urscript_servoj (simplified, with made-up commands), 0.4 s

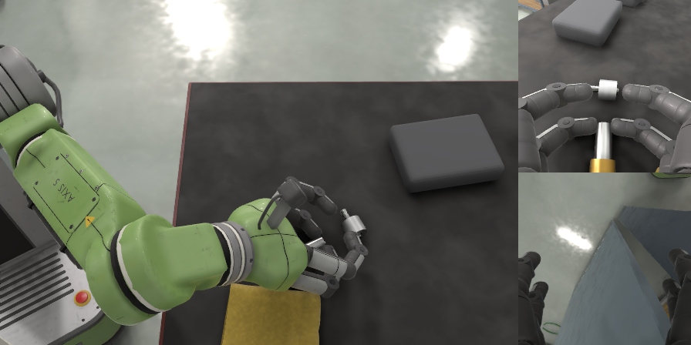R joints 46 78 33 5 112 157 -24, 499 -629 162, 0 0 -100, 0 100 0, 126, tips 18 -74 147, 18 74 147, -18 74 147, -18 -74 147. L joints 10 43 31 31 -22 -106 -164, 673 510 21, 3 85 -53, 100 -3 0, 26, tips 18 23 130, 18 -19 130, -18 -14 127, -18 14 127. Torso joints 785. Camera 884 293 590, -48 27 -84, 52 86 -2
right: servoj([0.8040, 1.3689, 0.5741, 0.0845, 1.9563, 2.7432, -0.4197])
right: rq_move(0)
right: set_thumb([0.018, -0.074, 0.147])
right: set_index([0.018, 0.074, 0.147])
right: set_middle([-0.018, 0.074, 0.147])
right: set_ring([-0.018, -0.074, 0.147])
left: servoj([0.1712, 0.7418, 0.5338, 0.5473, -0.3912, -1.8556, -2.8696])
left: rq_move(202)
left: set_thumb([0.018, 0.023, 0.130])
left: set_index([0.018, -0.019, 0.130])
left: set_middle([-0.018, -0.014, 0.127])
left: set_ring([-0.018, 0.014, 0.127])
set_torso([0.785])

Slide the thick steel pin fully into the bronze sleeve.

right: servoj([0.8038, 1.3696, 0.5724, 0.0853, 1.9564, 2.7429, -0.4192])
left: servoj([0.1480, 0.7279, 0.5459, 0.5535, -0.3828, -1.8851, -2.8469])
left: set_index([0.018, -0.020, 0.130])
left: set_middle([-0.018, -0.013, 0.127])
left: set_ring([-0.018, 0.013, 0.127])
